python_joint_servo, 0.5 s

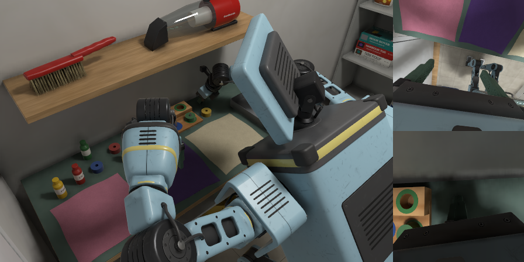R joints 132 20 -95 71 -108 64 -134, 749 -98 18, 50 10 -86, 19 -98 -1, 0. L joints 59 121 13 125 -46 97 -144, 333 371 231, 0 0 -100, 0 -100 0, 110. Torso joints 189. Base. Camera -160 636 881, 59 -46 -67, -62 -78 -1
right.servo_j([2.305, 0.351, -1.660, 1.243, -1.883, 1.110, -2.342])
right.gripper.move(0.000)
left.servo_j([1.025, 2.119, 0.218, 2.188, -0.807, 1.685, -2.511])
left.gripper.move(0.110)
torso.move(0.189)
base.move(0.000, 0.000, 0.000)

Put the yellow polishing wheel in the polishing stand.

right.servo_j([2.340, 0.369, -1.662, 1.288, -1.864, 1.137, -2.323])
right.gripper.move(0.024)
left.servo_j([1.025, 2.119, 0.217, 2.190, -0.808, 1.683, -2.511])
